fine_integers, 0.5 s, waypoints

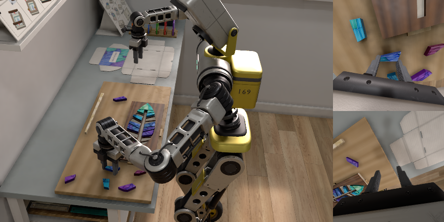R 389 -402 169, 0 0 -100, -29 -96 0, 45. L 424 243 38, 0 1 -100, -86 51 1, 44. Base. Camera 180 1257 1097, 3 -80 -60, -100 -6 3
38945,-40205,16940,-31061,4581,5,4525,42393,24325,3828,15596,-27261,-130,4401,0,0,0

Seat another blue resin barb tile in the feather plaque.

38940,-40189,16942,-31061,4582,4,4525,41864,22996,6660,14128,-28101,-136,4126,-8,1,4
